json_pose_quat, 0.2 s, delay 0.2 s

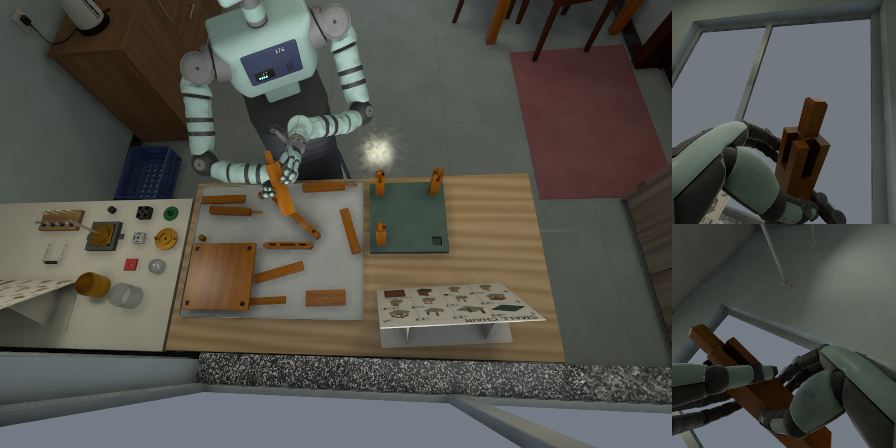R 528 -108 1140, 66 41 64, 26 -91 31, 27, tips 13 19 104, 18 59 105, 4 60 105. L 515 -95 1170, 60 -78 -17, -69 -41 -60, 57, tips 13 -5 104, 18 -74 105, 3 -74 105. Base. Camera 1063 2 2007, -39 1 -92, 32 94 -12
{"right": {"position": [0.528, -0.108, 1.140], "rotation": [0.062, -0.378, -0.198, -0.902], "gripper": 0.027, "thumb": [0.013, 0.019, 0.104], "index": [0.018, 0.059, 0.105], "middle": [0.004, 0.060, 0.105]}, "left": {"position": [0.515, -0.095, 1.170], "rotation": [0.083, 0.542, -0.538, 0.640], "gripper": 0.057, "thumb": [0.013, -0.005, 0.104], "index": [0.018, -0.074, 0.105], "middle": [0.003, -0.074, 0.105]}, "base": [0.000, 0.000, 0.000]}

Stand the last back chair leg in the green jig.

{"right": {"position": [0.528, -0.108, 1.141], "gripper": 0.013, "thumb": [0.014, 0.031, 0.101], "index": [0.018, 0.052, 0.104], "middle": [0.003, 0.055, 0.103]}, "left": {"position": [0.517, -0.096, 1.170], "gripper": 0.047, "thumb": [0.013, -0.011, 0.104], "index": [0.018, -0.069, 0.105], "middle": [0.003, -0.069, 0.105]}}
